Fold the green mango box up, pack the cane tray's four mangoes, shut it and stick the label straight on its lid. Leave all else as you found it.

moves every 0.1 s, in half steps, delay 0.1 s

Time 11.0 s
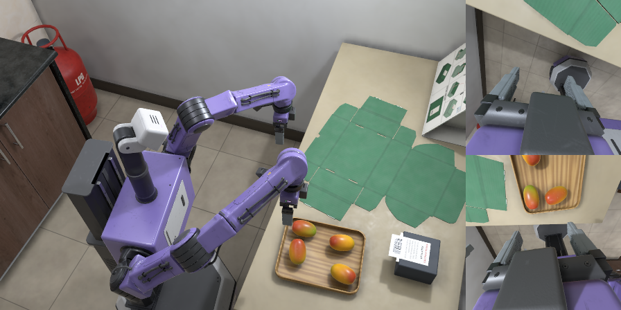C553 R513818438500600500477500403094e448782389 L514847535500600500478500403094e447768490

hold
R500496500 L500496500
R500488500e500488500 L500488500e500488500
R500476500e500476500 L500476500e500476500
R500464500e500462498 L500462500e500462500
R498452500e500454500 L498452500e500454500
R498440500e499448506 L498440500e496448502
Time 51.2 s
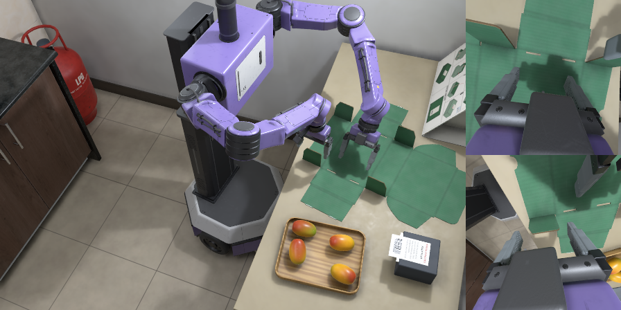C553 R540852513501600501583500444094e484765459 L576862506472586458417501556094e579785607

R509560495 L500538500
R515528489
R522494484 L500518502
R528472481
R534458477e494488499
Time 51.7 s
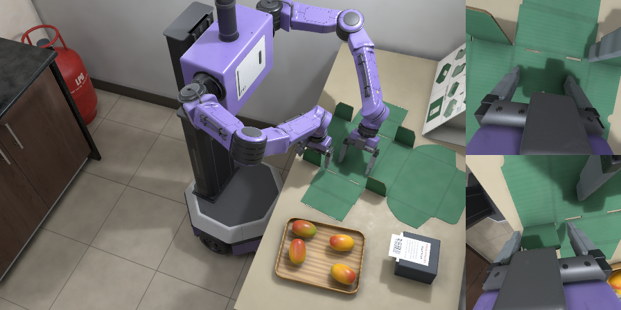C553 R543857511501600501583500444094e486768459 L576865506472586457417500556094e578787606

R541454474e494488499
R548456467e498490502
R554460461e502490504
R561468458e509498507
R563478456
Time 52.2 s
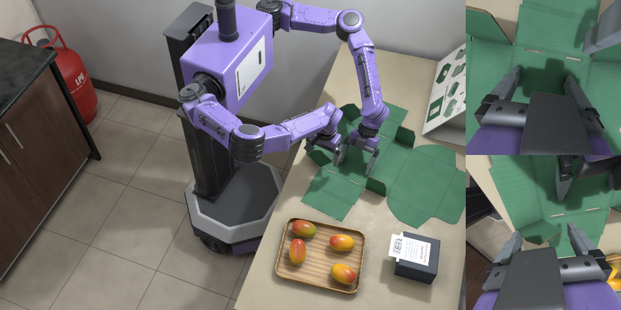C553 R550849506500600502583501444094e486766460 L576865506472586457417500556093e578787606

R564490460
R562500464498500498496
R555508469498500498500
R545514472498500498488
R534520479
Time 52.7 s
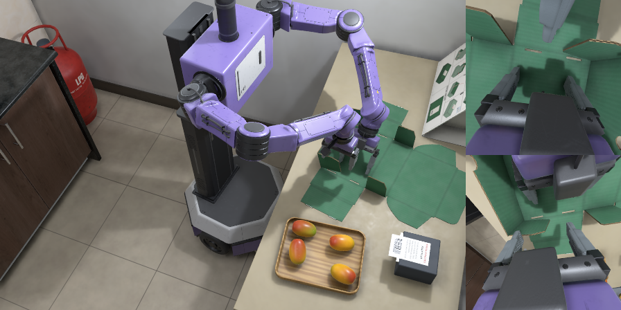C553 R562847499500600501583501444079e490768463 L576865506472586457417500556093e578787606

R524520484
R515516491
hold
R506512497
hold
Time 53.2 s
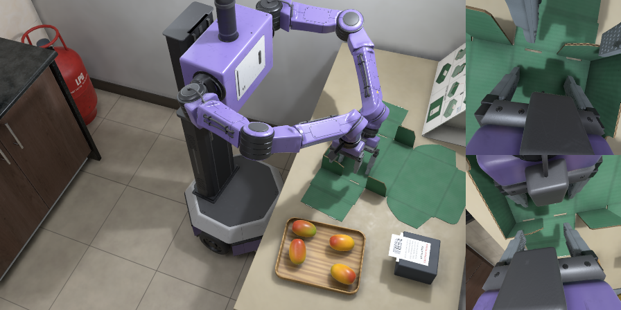C553 R565849497500600502583501444079e492770464 L576865506472586457417500556093e578787606

hold
L495478512
L490438521500500498492
L483402530
L470392535500500500480e506434559
L451404543e502438560
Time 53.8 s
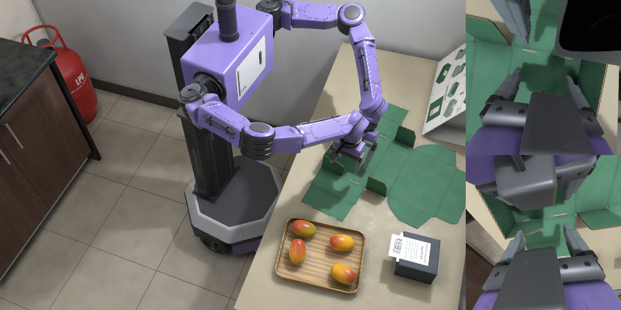C553 R565849497499600502583502444079e492770464 L573854509473586457417501555071e580778613

L435424550500502500479e498442558
L422456554e496454556
L420490554500500502491e497472550
L442530540502500502500
L470560521502500502496
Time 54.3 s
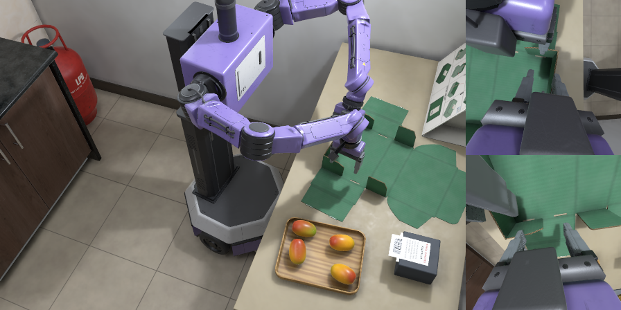C553 R565849497500600502583501444079e492770464 L558844521473586457417501555039e579770623

L491578505
L498582500
L500558498
L500532500
hold
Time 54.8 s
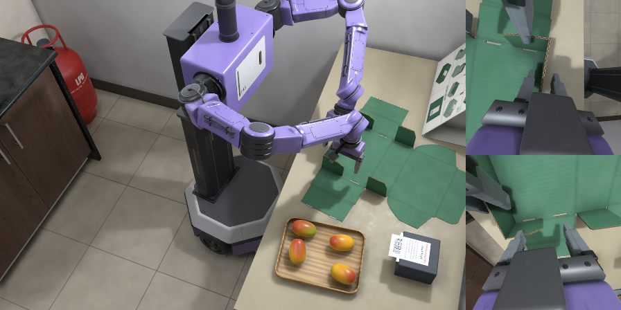C553 R565849497499600502583502444079e492770464 L556857522472586458417501556035e580775620

L502504500500500500465
hold
hold
hold
hold
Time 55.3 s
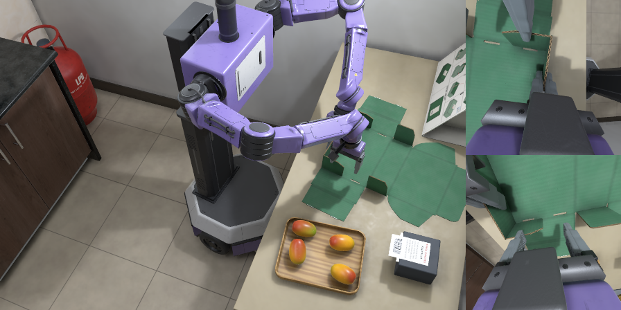C553 R565849497500600502583501444079e492770464 L557858522472586458416500555007e580775620

hold
R524482482496498496500e504500502
R550456465496496496515e513498513 Le504508504
R582452442e531508527
R601468432
R608490426
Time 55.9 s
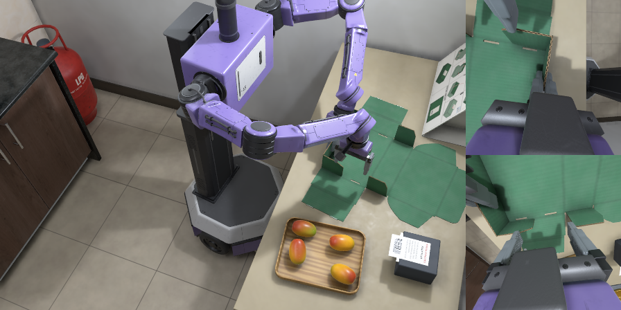C553 R576843489501600501584500446094e496771468 L557858522473586457417501555007e580775621

R604506428
R575532449
R543560472
R517584490
R504592498
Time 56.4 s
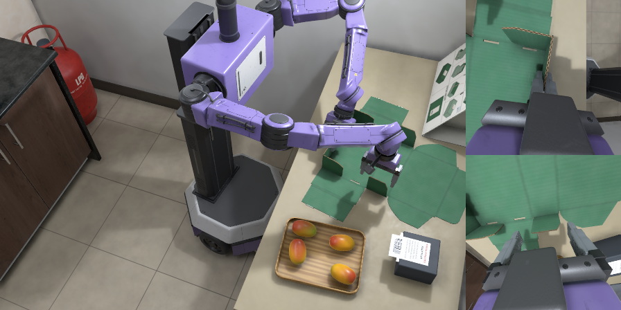C553 R591848480501600501584500446094e508781481 L557858522473586457417501556007e580776621

R493570505
R485538511e488514479
R476500516500500500500
R468476519
R464462522
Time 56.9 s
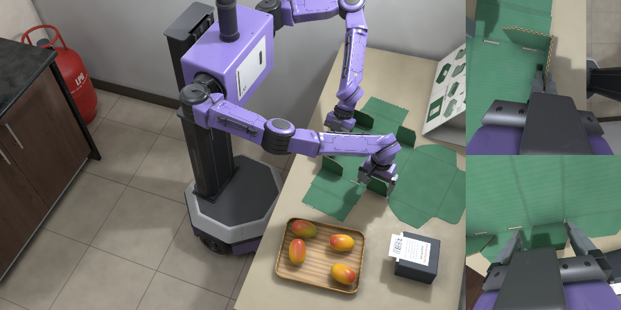C553 R588857481501600500584499446094e505783477 L556858522472586458417501556007e580776621

R459458526
R455460530
R448464533
R444474539
R440484540
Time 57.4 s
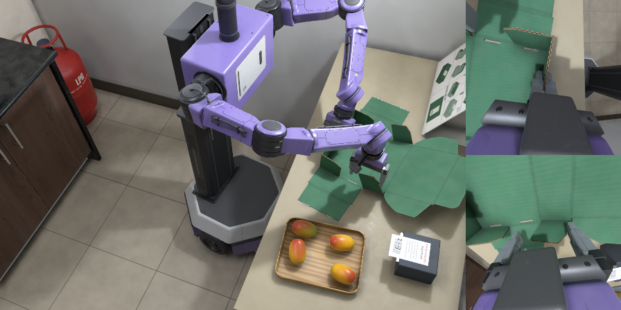C553 R579848487503600499584497446094e498773469 L556858522471586458418500557007e580776621

R441494542e470480475
R445504543504500504496e476488479
R452514537e481494484
R459522530503500506487e487500489 L507502495
R470526523
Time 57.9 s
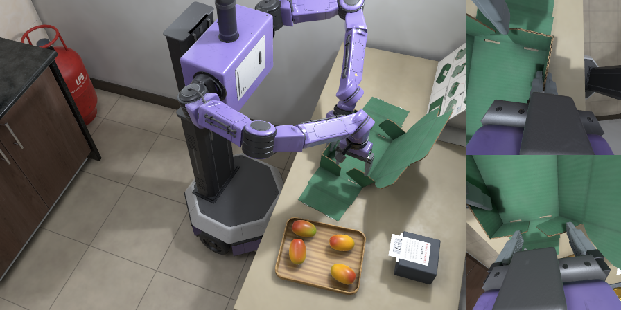C553 R569846494504600499584496446078e492769464 L556858522471586458418500557007e580776621

R480528516
R491524509
R496518504
hold
hold
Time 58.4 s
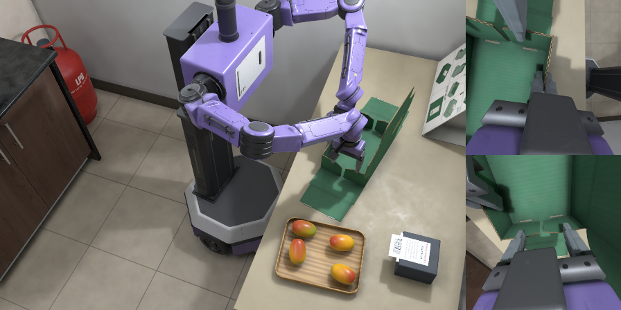C553 R566848497503600500584498446077e492769464 L556858522472586458417501556007e580776621

R498518502502502502500 L504502498500500500500
R496520502502504502497 L504494498500502500523
R496522504502506502500 L504456498
R496522502502506502500 L504414500500500500500
R494522501 L513398509504492500500
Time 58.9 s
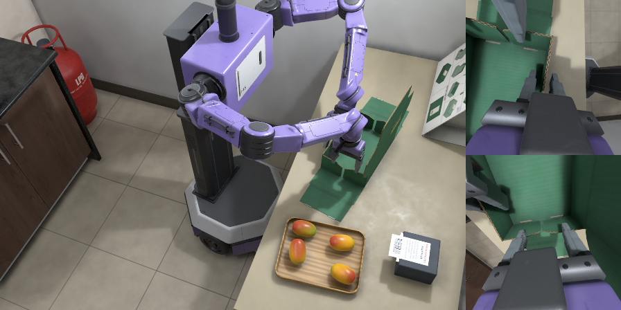C553 R566848497502600500583498444073e492769464 L557852522472586458418501557030e580773622

L528414523508484501500
L548450541514474499500e490460541
L565478555520466500503e490470543
R496522502 L576496564522460498500e490474541
L580504568524458498503e488476539
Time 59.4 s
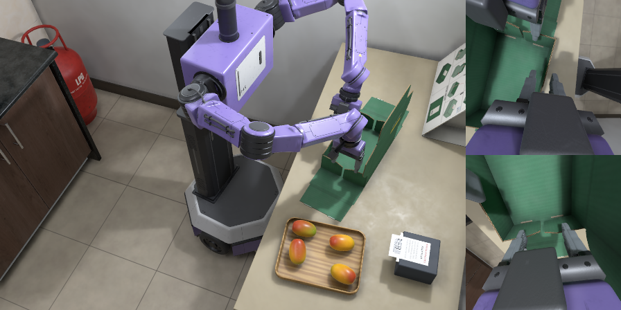C553 R566848497502600500582498443073e492769464 L565841529479590461410497543033e578764631

L580504568524456498500
L579506570524456498500
L581504570524456498500
L581506570524458498504
L579504570524458498500e492486519
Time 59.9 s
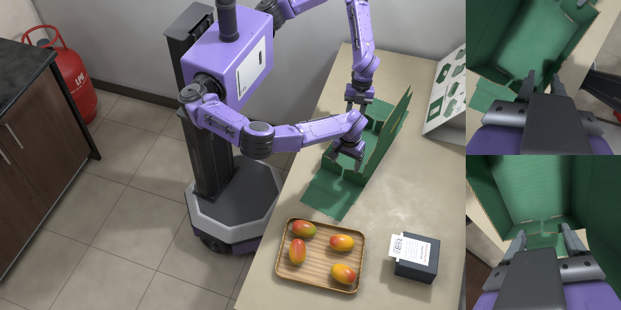C553 R566848497502600500582499443073e492769464 L583841545491596473401494509038e575759637

L579504570524456498500
L579504570524456498500
L579506570524456498504
L577506570522456498500
L576506568522456500500e496492500
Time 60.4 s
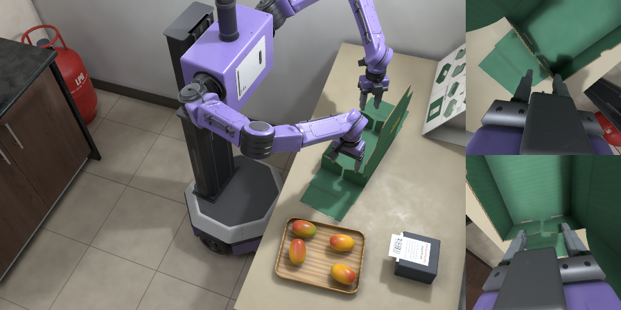C553 R566848497502600500582499443073e492769464 L599842560498599488403495477042e573756640

L570514563518456502500e500500498
L565522557516456502503e502506496
L557532550510456503500
L552540541504454504500
L547548535499452506500
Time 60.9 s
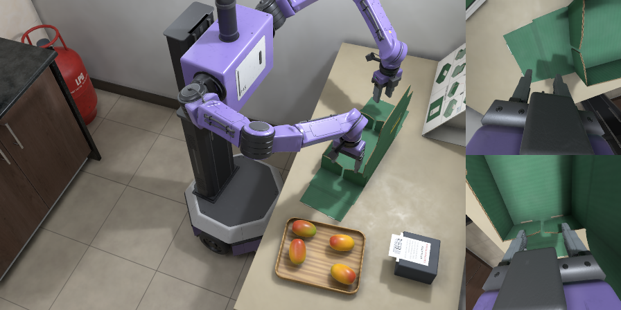C553 R566848497502600500582499443073e492769464 L612847572498600497416497446045e574757639

L545554533497452506500
L543554530495452506500
L541558530495454506500
L532564519496464504500
L519572510496476504500e513538489
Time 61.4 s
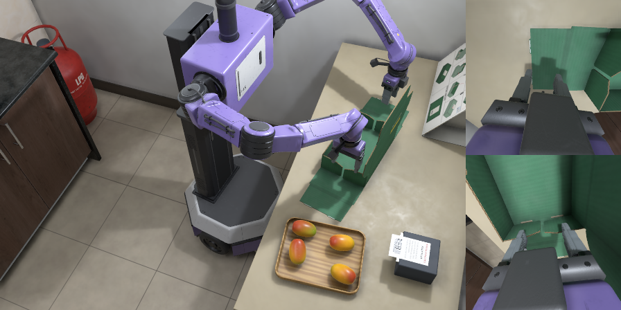C553 R566848497502600500582499443073e492769464 L621859579495600493439491421045e576763638

L508562501498488502500e511534489
L501542494e507524493
L491520485
L486506479
L486506479
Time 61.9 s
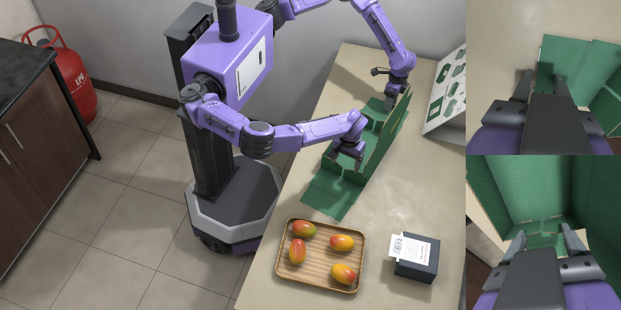C553 R566848497502600500582498443073e492769464 L621866578496600492443491418046e578767636

L490506483
hold
hold
hold
L497504494
L497500494
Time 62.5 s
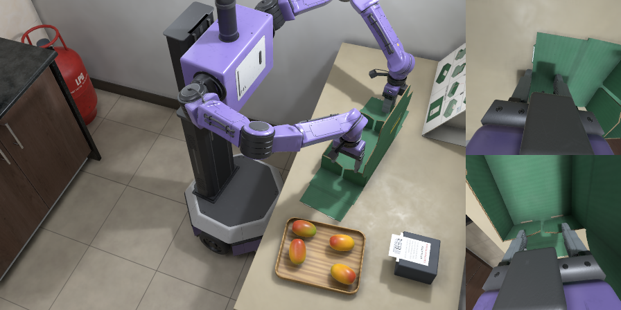C553 R566848497502600500582499443073e492769464 L620866577496600493443492418046e578767635

L497490494
L495474491
L491454487
L488440481
L479432468
L470430455e490466499
